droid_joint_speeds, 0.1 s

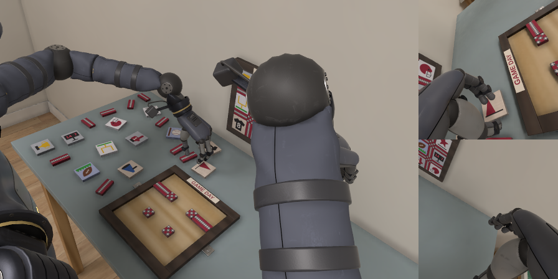R joints 119 72 -74 117 -89 98 -135, 437 -313 377, 0 0 -100, 100 0 0, 96, tips 15 -12 123, 21 106 124, 4 106 125, -13 107 122, -28 104 102. L joints 81 40 -90 87 101 -51 -31, 575 110 59, 0 1 -100, -33 94 1, 33, tips 15 -23 125, 24 -70 125, 7 -71 125, -10 -40 66, -21 -39 59. Torso joints 635. Camera 109 -479 721, 52 59 -62, 78 -62 7

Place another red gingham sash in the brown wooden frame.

[0.00, 0.01, 0.00, 0.01, 0.00, -0.01, -0.01, 0.00, 0.000, 0.000, 0.000, 0.000, 0.000, 0.000, 0.000, 0.000, 0.000, 0.000, 0.000, 0.000, 0.000, 0.000, 0.000, -0.15, -0.24, 0.30, -0.97, 0.59, -0.84, -1.66, 0.66, 0.000, 0.000, 0.000, 0.000, 0.000, 0.000, 0.000, 0.000, 0.000, 0.000, 0.000, 0.000, 0.000, 0.000, 0.000, 0.002]
